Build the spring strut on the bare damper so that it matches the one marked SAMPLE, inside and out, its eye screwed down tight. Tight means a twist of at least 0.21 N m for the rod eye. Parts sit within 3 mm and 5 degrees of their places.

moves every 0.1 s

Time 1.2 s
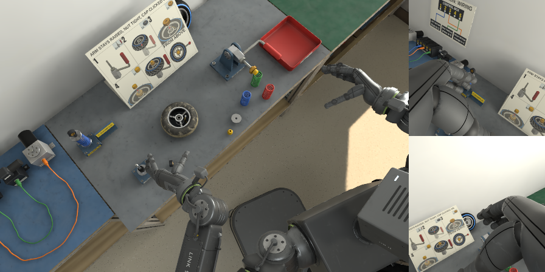C573 R574653333413550506502493600081t513490603i518589604m503589605r489590602l476588586e678657333 L473675293494554584599495510080t513510603i518411604m503411605r489410602l476412586e488662185

R501500499 L501499499
B500502500
B500509500
B499518500
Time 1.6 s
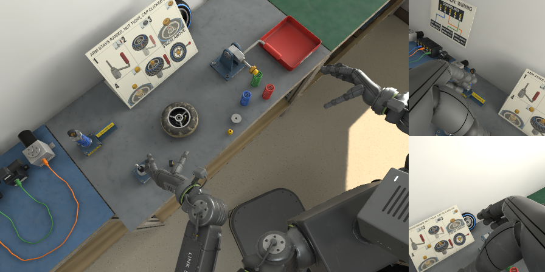C573 R574653332413549506503493600081t513490603i518589604m503589605r489590602l476588586e677657332 L472674293494555584599496510080t513510603i518411604m503411605r489410602l476412586e487662184

B498528500
B498536500
B498544500
B497551500
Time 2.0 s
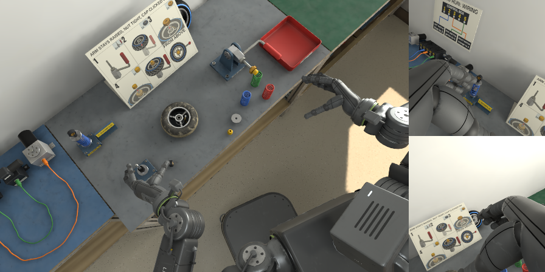C573 R559653325413550506502493600081t513490603i518589604m503589605r489590602l476588586e665657326 L458675285494554584599495510080t513510603i518411604m503411605r489410602l476412586e475662178

B497557500
B497562500
B496566501
B496569501
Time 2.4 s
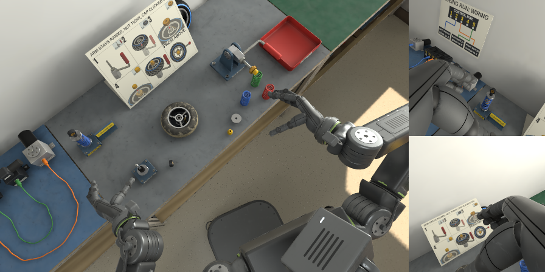C573 R536653313413550505502493600081t513490603i518589604m503589605r489590602l476588586e643657315 L434675273494555584599495510080t513510603i518411604m503411605r489410602l476412586e453662167

B496570500
B497569500
B496568500
B497565500
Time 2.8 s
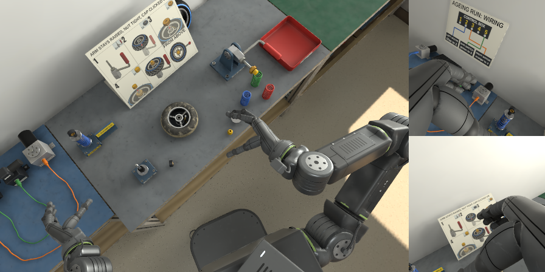C573 R510653300414550505502493600081t513490603i518589604m503589605r489590602l476588586e617657302 L409675260494554584599495510080t513510603i518411604m503411605r489410602l476412586e427662154

B497561500
B497556501
B497550500
B498542500
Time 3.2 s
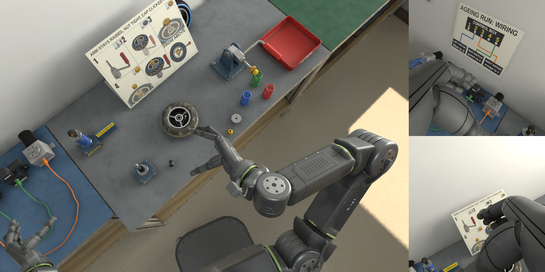C573 R490653290414550506502493600081t513490603i518589604m503589605r489590602l476588586e596658291 L389675249494554584599495510080t513510603i518411604m503411605r489410602l476412586e406662143

B498534500
B498525500
B499516500
hold
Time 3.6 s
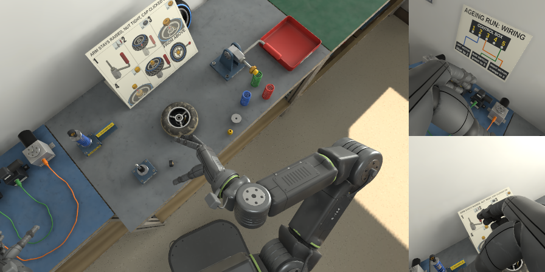C573 R482653285414550506502493600081t513490603i518589604m503589605r489590602l476588586e587658286 L380675245494554584599495510080t513510603i518411604m503411605r489410602l476412586e396661138

hold
hold
hold
hold
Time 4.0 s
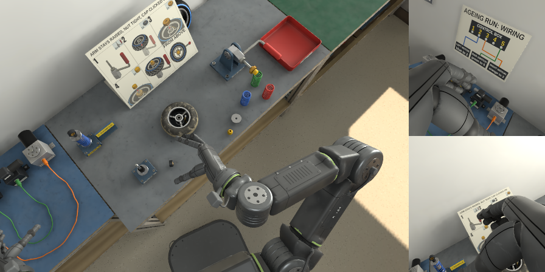C573 R483653286413550505502493600081t513490603i518589604m503589605r489590602l476588586e586657286 L381675246494554584599495510080t513510603i518411604m503411605r489410602l476412586e396662138

hold
hold
hold
hold
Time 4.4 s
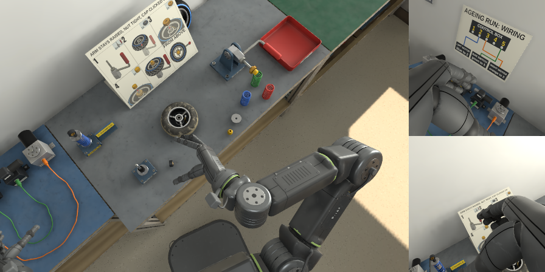C573 R482653286413550505502493600081t513490603i518589604m503589605r489590602l476588586e586657286 L381675246494554584599495510080t513510603i518411604m503411605r489410602l476412586e396662138

hold
Ri501500500r500493501l500499501
Rm501500500r500468497l501483506
Ri502500500m502500500r501447476l505456499
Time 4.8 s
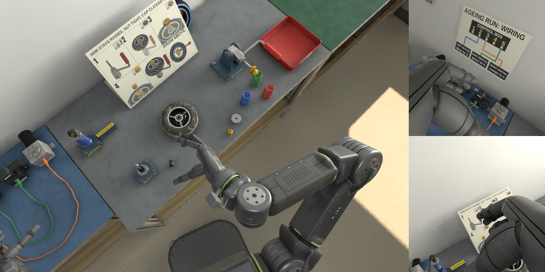C573 R482653286413550505502493600081t513490603i519589604m504589605r489570602l477578590e586657286 L381675246494554584599495510080t513510603i518411604m503411605r489410602l476412586e396662138

Rr502454458l506447476
Rr502475461l504463460
Rr500496477l501487466
Rr500499493l500501485
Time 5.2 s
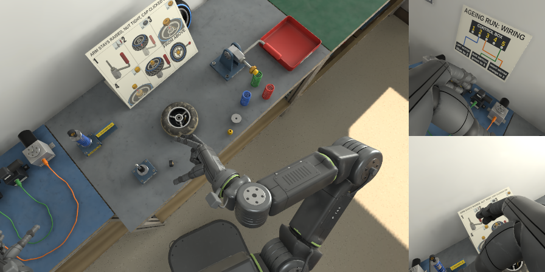C573 R482653286413550505502493600081t513489603i520589604m505589605r491534560l482532553e586657286 L381675246494554584599495510080t513510603i518411604m503411605r489410602l476412586e396662138

Rr500500495l501501495
R505504503500500499500t500505501i500492501m500494500
R511512511500499497500t500511501i500486501m500489500e515510495
R520523521500499495500t500511501i500486501m500488500l500500499e526521491
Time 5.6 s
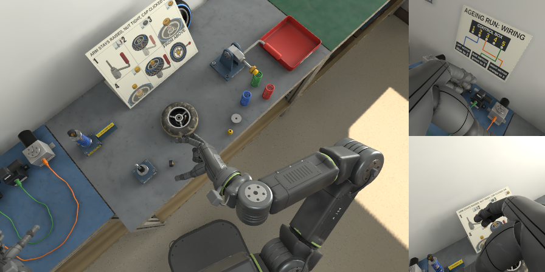C573 R484655288414551505502493600071t513497604i520578606m505582605r492534556l482533550e587659286 L381675245494554584599495510080t513510603i518411604m503411605r489410602l476412586e396662138

R528533530500498492500t500513500i500489500m500488500e534531488
R534540537500498491500t500512500i500489500m500488500e537537484
R536544540499498490500t500512500i500491500m500488500
R537546541499499489500t500509500i500496500m500496500r500500499
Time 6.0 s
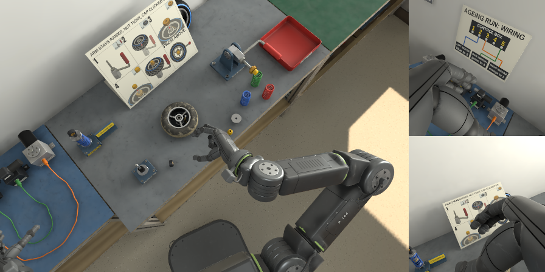C573 R494668300420559503499493600044t513511605i520566606m505568605r492534556l482533550e599669281 L381675246494554584599495510080t513510603i518411604m503411605r489410602l476412586e396662138

R537546541499499489500t500501500i500499500m500499500
R537545541500499489500t500501500i500498500m500498500
R537545541500498489500t501513498i499491499m500491498r500500499l500500499
R537546542500499489500t500501500i500499500m500498500r500500501l500499500
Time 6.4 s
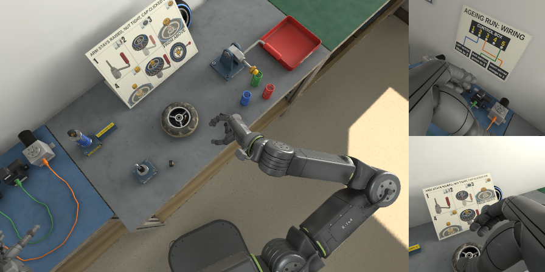C573 R506684314427569501496494600032t513518604i519561605m505563604r492534555l482533549e608679274 L381675246494554584599495510080t513510603i518411604m503411605r489410602l476412586e396662138

R537546542500499489500t500508499i500497499m500496499r500501500l501500500
R537546541500499489500t499495501i501504500m500503501r500500501l500500501
R537546541500499489500
R536547540500499489500
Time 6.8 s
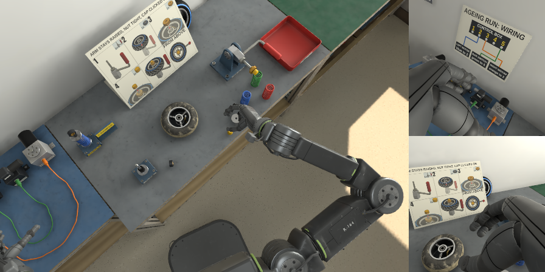C573 R517699328436577500493495600036t512515605i520564605m505564605r492534556l482533550e612684270 L381675246494554584599495510080t513510603i518411604m503411605r489410602l476412586e396662138

R533550538500498489500
R529554534500498488500
R525559530500498488500
R519562524500499488500
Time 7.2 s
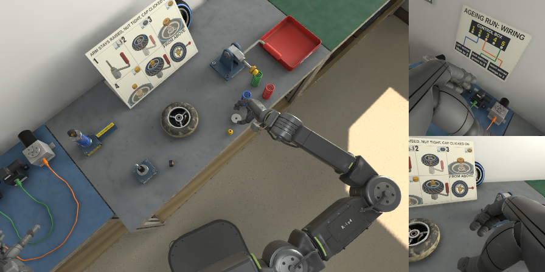C573 R527717339447584498490496599038t512514605i520564605m505565605r492534556l482533550e612687269 L381675246494554584599495510080t513510603i518411604m503411605r489410602l476412586e396662138

R513566518500499488500
R506568512500499488500e490506515
R501570507500498488500e487506519
R497570502500498489500
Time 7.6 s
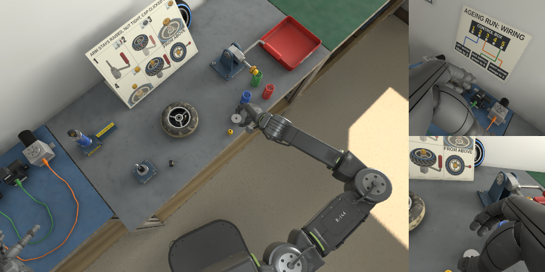C573 R530740344458591496488498599038t512514605i520564605m505565605r492534556l482533550e609689273 L381675246494554584599495510080t513510603i518411604m503411605r489410602l476412586e396661138

R495569500500498489500
R494561499500499491500
R494550498500499492500
R496533498
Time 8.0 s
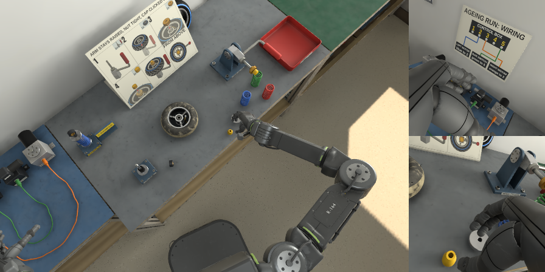C573 R528760344468595496486500599038t512514605i520564605m505565605r492534556l482533550e604693279 L381675246494554584599495510080t513510603i518411604m503411605r489410602l476412586e396661138

R498518498
R500507499500500499500
R500501499
hold
R500499499
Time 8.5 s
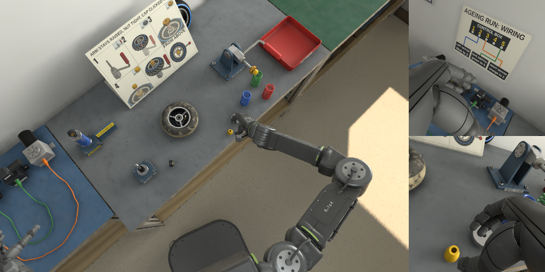C573 R528763344469595495486500599038t512514605i520564605m505565605r492534556l482533550e602694281 L381675246494554584599495510080t513510603i518411604m503411605r489410602l476412586e396661138

hold
hold
hold
R500499498
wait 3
R497509499
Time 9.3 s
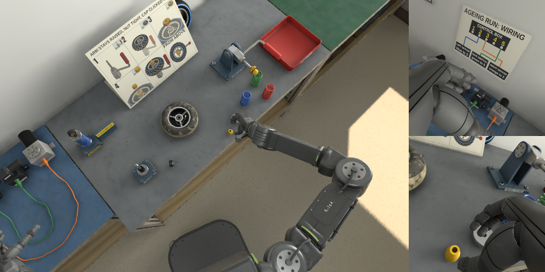C573 R528763343469595495486500599038t512514605i520564605m505565605r492534556l482533550e602694281 L381675246494554584599495510080t513510603i518411604m503411605r489410602l476412586e396661138

R494519499
R492527499
R492527499t500505500i500497500m500497500
R492524499t500507500i500495500m500495500
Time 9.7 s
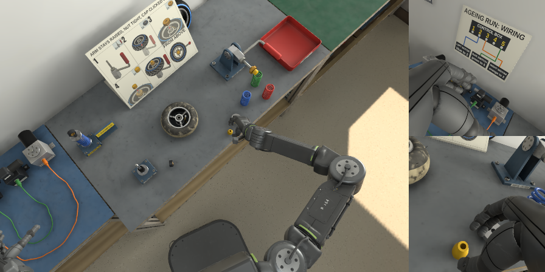C573 R526770343469595495486500599037t512515605i520564605m505565605r492534556l482533550e599697283 L381675246494554584599495510080t513510603i518411604m503411605r489410602l476412586e396661138

R494520498m500495500
R496513498t500506500i500495500m500495500
Rt500505500i500495500m500495500
Rt500505500i500495500m500495500
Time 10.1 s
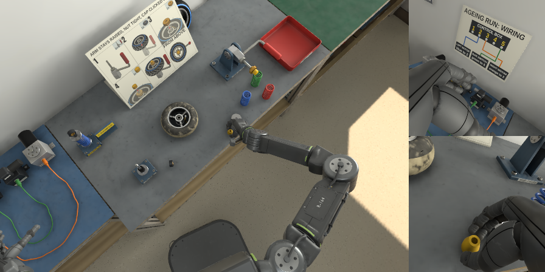C573 R524775343469595495486500599023t512523605i520558605m505558605r492534556l482533550e597700285 L381675246494554584599495510080t513510603i518411604m503411605r489410602l476412586e396661138

Rt500505500i500495500m500495500
Rt500505500i500495500m500495500
Rt500500499i500495500m500499499
R500500499t500504499i499499500m500498499
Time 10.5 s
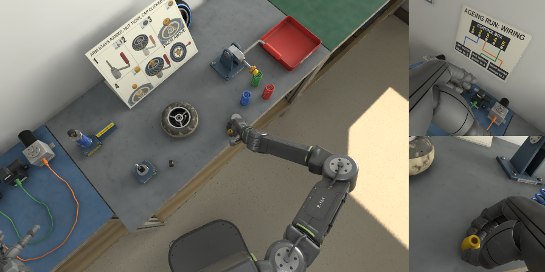C573 R524775343469595496486500599017t512525605i520553606m505556606r492534556l482533550e597700285 L381675246494554584599495510080t513510603i518411604m503411605r489410602l476412586e396661138

Rt501508497i499498499m500496498r500500498l501500498
Rt501509498i499499499m500497499
R500499500r500500497
R500495500l500500498
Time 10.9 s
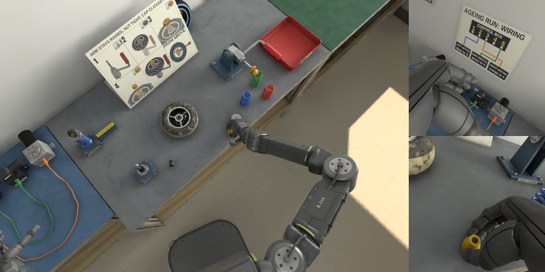C573 R524775343469595495486500599016t513526605i520553605m505556605r492533554l482533549e597700285 L381675246494554584599495510080t513510603i518411604m503411605r489410602l476412586e396661138

R500490500r500500497l500500498
R500482499t500505499e503491499
R501476499r500501498l500501499e505487498
R500472499
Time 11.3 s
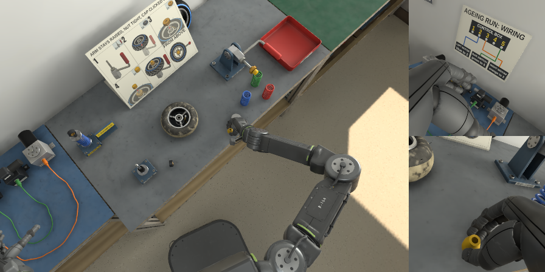C573 R524771343469595496486500599016t513526605i520554605m505556605r492534551l482533547e598697284 L381675246494554584599495510080t513510603i518411604m503411605r489410602l476412586e396661138

R501474499
R500481499
hold
hold
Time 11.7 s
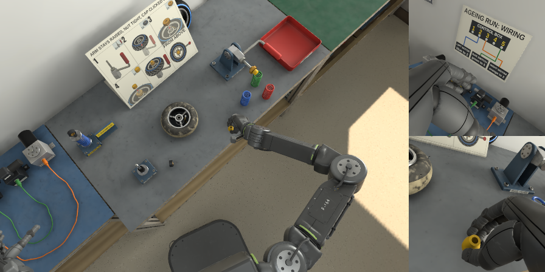C573 R524764343469595496486500599016t512526605i520554605m505556605r492534551l482534546e600695283 L381675246494554584599495510080t513510603i518411604m503411605r489410602l476412586e396661138

hold
hold
R490494494500499500500
R478489489500497500500
R463481482500494500500
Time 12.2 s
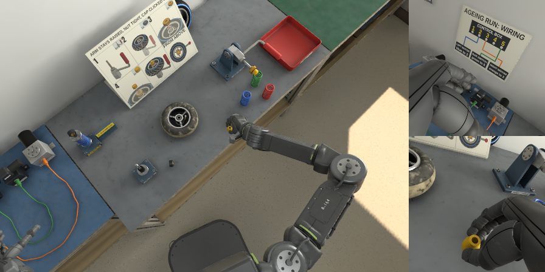C573 R523763342469595495485500599016t512526605i520554605m505556605r492534551l482534546e599694284 L381675246494554584599495510080t513510603i518411604m503411605r489410602l476412586e396661138

R453477478500492500500
R447473475500491500500
R444472473500491500500
R443471473500491500500e469491522
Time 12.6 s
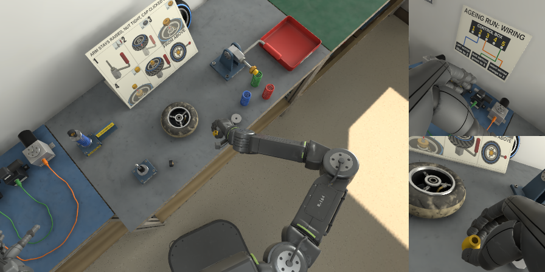C573 R505755334470595492476500597016t512526605i520554605m505556605r492534551l482534546e593694289 L381675246494554584599495510080t513510603i518411604m503411605r489410602l476412586e396661138

R442471472500491500500t500506498i500497499
R442471472500491500500
R443471472500491500500l500500499
R443471473500491501500
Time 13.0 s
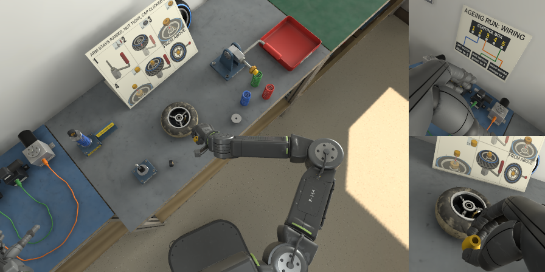C573 R487746325471595490466500594016t512526604i520553605m505556605r492534551l482534546e581690296 L381675246494554584599495510080t513510603i518411604m503411605r489410602l476412586e396661138

R443471473500490501500
R443472473500490501500
R443473472500490500500e450486514
R442475472500491500500e446484511
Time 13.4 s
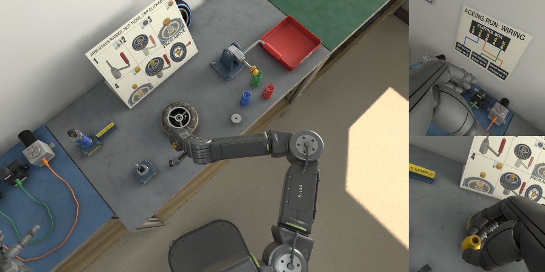C573 R468737316472595487456500590016t512526604i520553605m505556605r492534551l482534545e566687301 L381675246494554584599495510080t513510603i518411604m503411605r489410602l476412586e396661137

R441477471500491501500e443485508
R440483471500491501500e443491505
R440487471500491501500
R445495473500491501500
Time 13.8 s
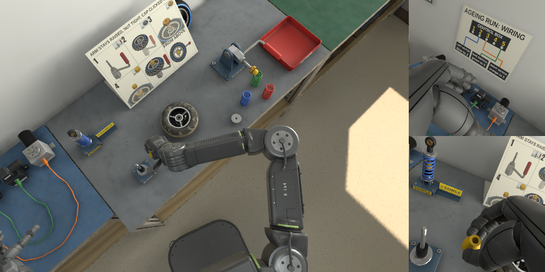C573 R448731307474595484447500585016t512526604i520553605m505556605r492534551l482534545e548683303 L381675245494554584599495510080t513510603i518411604m503411605r489410602l476412586e396662138

R453502477500492501500t502506499m500496499
R467509483500494501500
R480514490500495501500
R492512495
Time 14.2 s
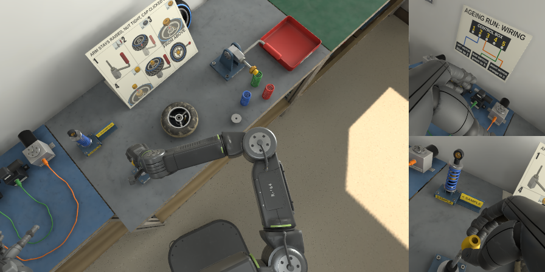C573 R435733300475595481441501581016t513526605i520553605m505556605r492534551l482534545e535684302 L381675245494554584599495510080t513510603i518411604m503411605r489410602l476412586e396662137

R498507498
hold
R501500500501500500500
hold
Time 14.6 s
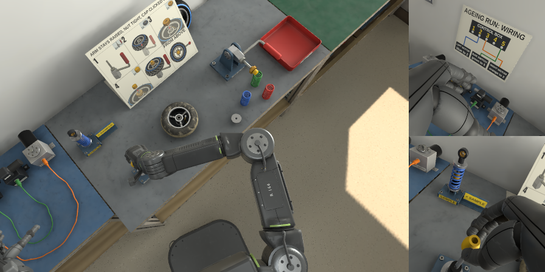C573 R434735300475595481440500580016t513526605i520553605m505556605r492534551l482534545e534686302 L381675246494554584599495510080t513510603i518411604m503411605r489410602l476412586e396662137

hold
R503503499
R505507499t500507498m500497499
R505510498
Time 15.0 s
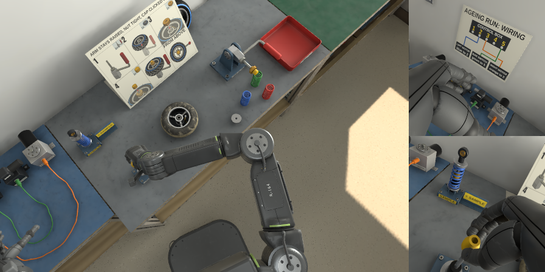C573 R434735300475595482440500580016t513526605i520553605m505556605r492534551l482534545e535686302 L381675245494554584599495510080t513510603i518411604m503411605r489410602l476412586e396662137

R504512499
R502516499t500505499
R501521499
R501526499
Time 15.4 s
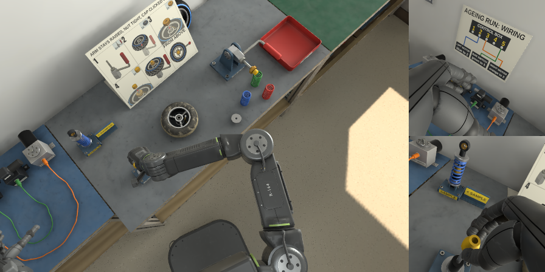C573 R435740300475595482440500580016t513526605i520553605m505556605r492534551l482534545e535689302 L381675245494554584599495510080t513510603i518411604m503411605r489410602l476412586e396662137

R501530499
R502529500
R502527500
R502521500
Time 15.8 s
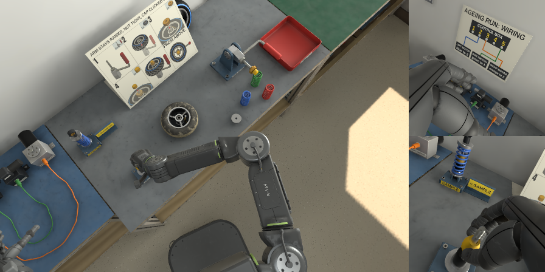C573 R435750300475595481440500580016t513526605i520553605m505556605r492534551l482534545e534695302 L381675246494554584599495510080t513510603i518411604m503411605r489410602l476412586e396662137

R501516499
R501509499
hold
hold
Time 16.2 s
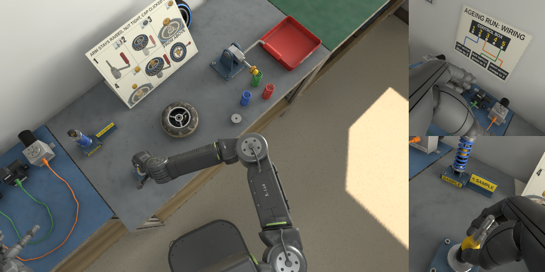C573 R435754300475595482440500580016t513526605i520553605m505556605r492534551l482534545e534697301 L381675245494554584599495510080t513510603i518411604m503411605r489410602l476412586e396662137

hold
hold
hold
R502500500
hold
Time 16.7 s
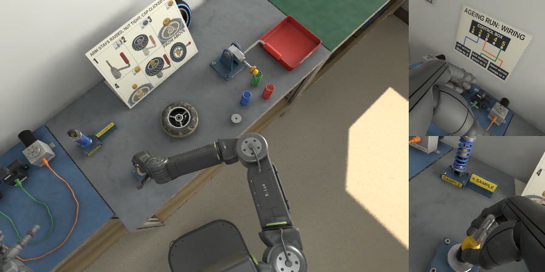C573 R435754300475595482440500580016t513526605i520553605m505556605r492534551l482534545e534697301 L381675245494554584599495510080t513510603i518411604m503411605r489410602l476412586e396662137

hold
R502499500t500503500i500499500m500499500
R502498500t499500500i500499500m500499500
Rt500499500i500501500m500501500
Rt500498500i500502500m500502500
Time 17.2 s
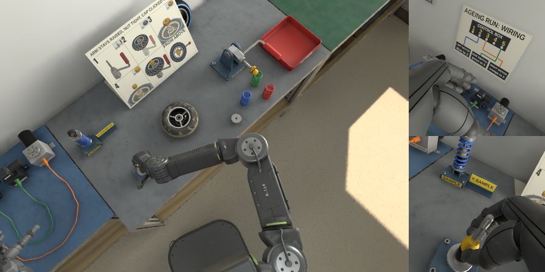C573 R435754300475595482440500580018t513524605i521554605m505557606r492534551l482534545e534697301 L381675245494554584599495510080t513510603i518411604m503411605r489410602l476412586e396662137

Rt500498500i500503500m500503500
Rt500497500i500503500m500503500
Rt500491500i500508500m500508500r500500502l500500501
Rt500492499m500506499
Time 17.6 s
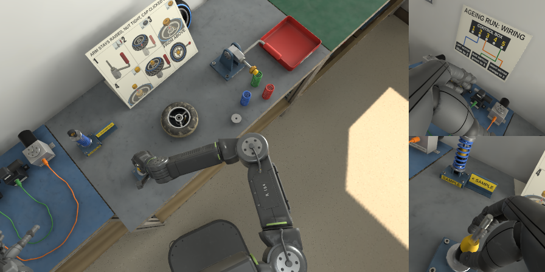C573 R435754300475595482440500580030t513519605i521560605m506562606r492534552l482534546e534697301 L381675245494554584599495510080t513510603i518411604m503411605r489410602l476412586e396662137

Ri499505500m500503499r500500503
Rl500500501
Rt500499500r500500502l500500501
R504490501t500494500i500506500m500505500l500500501
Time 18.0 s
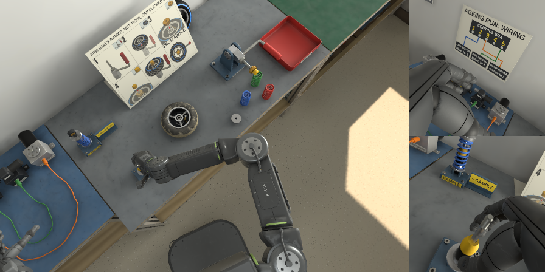C573 R435754300475595482440500580036t512515604i520563605m505564605r492534554l482534547e534697301 L381675245494554584599495510080t513510603i518411604m503411605r489410602l476412586e396662137

R507477504t500490500i500511500m500510500r500500501l500500501
R511462507r500500501l500500501
R514452509l501499503
R520451512500502500500
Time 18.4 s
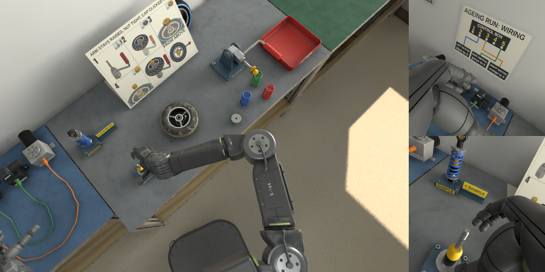C573 R438742302475595482440500580055t512506604i520574605m506573605r492534555l482533549e538691302 L381675246494554584599495510080t513510603i518411604m503411605r489410602l476412586e396662137

R528455516500505501500l500500501
R541470522500511502500
R552485527500515503500
R560498531500519504500l501499501
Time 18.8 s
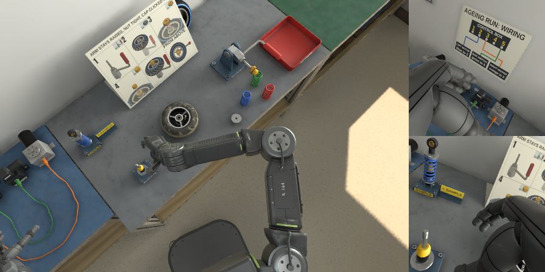C573 R449733308472595485448498585056t512505604i520574605m506574605r492534555l482533549e549686303 L381675245494554584599495510080t513510603i518411604m503411605r489410602l476412586e396662137

R564503533500521504500e555504494
R565505533500522504500e555505490
R565506533500522504500e553505488
R564506532500522504500e551506485
